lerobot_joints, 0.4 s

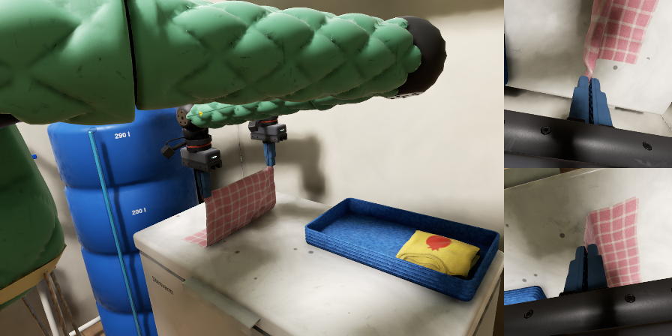R joints 86 23 -103 120 -102 79 -82, 561 71 169, 0 1 -100, 0 100 1, 2. L joints 92 29 -107 92 -89 74 -117, 825 70 179, 0 0 -100, 0 100 0, 2. Torso joints 832. Base. Camera 54 -635 504, 66 68 -31, 69 -72 -10
{"right_j1.pos": 85.5, "right_j2.pos": 23.0, "right_j3.pos": -103.0, "right_j4.pos": 119.5, "right_j5.pos": -101.6, "right_j6.pos": 78.9, "right_j7.pos": -81.9, "right_grip.pos": 2, "left_j1.pos": 92.0, "left_j2.pos": 29.4, "left_j3.pos": -107.4, "left_j4.pos": 92.4, "left_j5.pos": -89.4, "left_j6.pos": 73.5, "left_j7.pos": -117.4, "left_grip.pos": 2, "t1.pos": 831.6, "forward.pos": 0.0, "left.pos": 0.0, "turn_left.pos": 0.0}

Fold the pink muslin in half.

{"right_j1.pos": 83.9, "right_j2.pos": 26.1, "right_j3.pos": -104.9, "right_j4.pos": 120.5, "right_j5.pos": -104.6, "right_j6.pos": 77.5, "right_j7.pos": -83.3, "right_grip.pos": 5, "left_j1.pos": 89.8, "left_j2.pos": 26.3, "left_j3.pos": -107.7, "left_j4.pos": 90.4, "left_j5.pos": -91.1, "left_j6.pos": 71.9, "left_j7.pos": -115.6, "left_grip.pos": 4, "t1.pos": 831.7, "forward.pos": 0.0, "left.pos": -0.1, "turn_left.pos": 0.0}
